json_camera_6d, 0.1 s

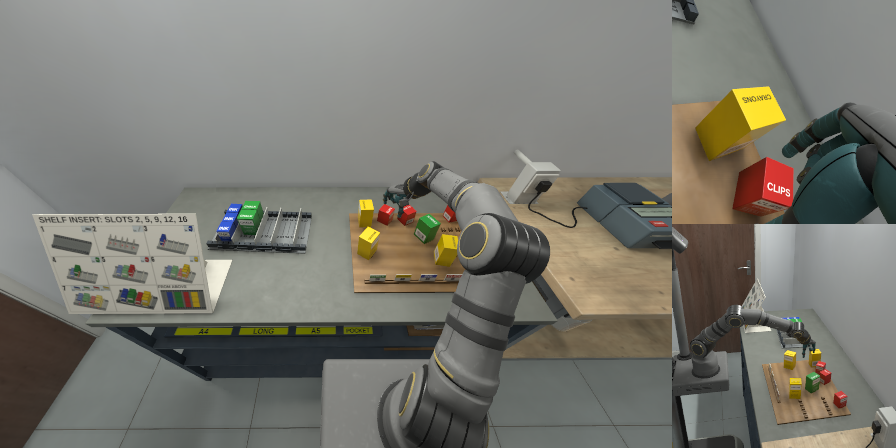R 193 -55 803, 0 69 72, -48 -63 61, 44, tips 12 1 104, 13 78 105, 5 36 62. Base. Head 0 46. Camera 682, 0 -70 -72
{"arm": {"position": [0.193, -0.055, 0.803], "rotation": [-0.878, 0.342, -0.333, -0.478, -0.634, 0.608], "gripper": 0.044, "thumb": [0.012, 0.001, 0.104], "index": [0.013, 0.078, 0.105], "middle": [0.005, 0.036, 0.062]}, "base": [0.000, 0.000, 0.000], "head": [0.000, 0.801]}

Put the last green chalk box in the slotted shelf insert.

{"arm": {"position": [0.271, -0.043, 0.806], "rotation": [-0.878, 0.343, -0.333, -0.478, -0.634, 0.607], "gripper": 0.044, "thumb": [0.012, 0.000, 0.104], "index": [0.013, 0.079, 0.105], "middle": [0.005, 0.037, 0.062]}, "base": [0.000, 0.000, 0.000], "head": [-0.001, 0.801]}
